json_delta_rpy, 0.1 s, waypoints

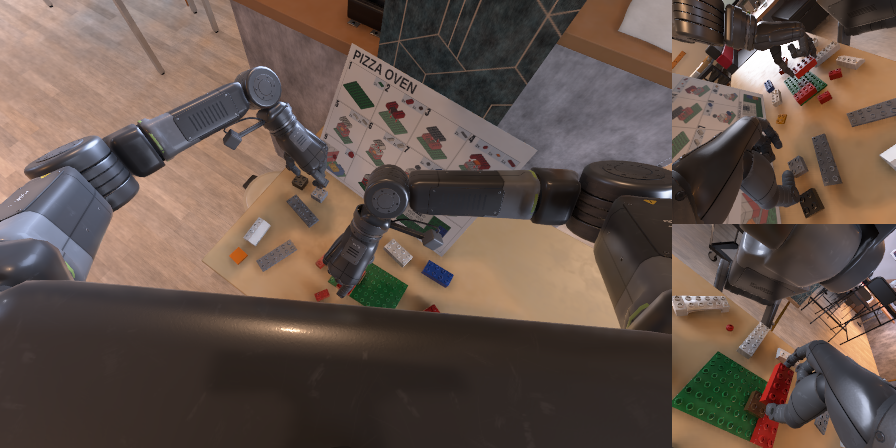R 202 -14 81, 2 1 -100, -87 50 -1, 37, tips 16 13 125, 16 85 125, 6 45 63, -10 42 56, -22 42 51. L 419 104 93, 0 0 -100, 50 87 0, 22, tips 17 -22 107, 17 -72 108, 6 -44 74, -10 -40 66, -22 -39 60. Base. Head 5 66. Camera 56 5 692, 39 3 -92, 9 -100 0

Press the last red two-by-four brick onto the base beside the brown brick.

{"right": {"position": {"x": 15.7, "y": -44.1, "z": -14.5}, "rotation": {"roll": -1.1, "pitch": 1.0, "yaw": 3.1}, "grip": 0.23, "thumb": {"thumb_x": 3.2, "thumb_y": 37.1, "thumb_z": -10.1}, "index": {"index_x": 3.5, "index_y": -38.1, "index_z": -9.0}, "middle": {"middle_x": 0.0, "middle_y": -0.5, "middle_z": 0.2}, "ring": {"ring_x": -0.1, "ring_y": 0.6, "ring_z": -0.6}, "little": {"little_x": 0.4, "little_y": 0.0, "little_z": -0.1}}, "left": {"position": {"x": 0.0, "y": -0.2, "z": 0.2}, "grip": 0.23, "thumb": {"thumb_x": 0.0, "thumb_y": -0.1, "thumb_z": 0.0}, "index": {"index_x": 0.1, "index_y": -0.3, "index_z": 0.2}, "middle": {"middle_x": 0.0, "middle_y": 0.0, "middle_z": -0.9}, "ring": {"ring_x": 0.0, "ring_y": 0.2, "ring_z": -0.6}, "little": {"little_x": 0.2, "little_y": 0.1, "little_z": 0.0}}, "base": {"forward": 0.1, "left": 0.2, "turn_left": 0.0}, "head": {"pan": 0.7, "tilt": -0.5}}
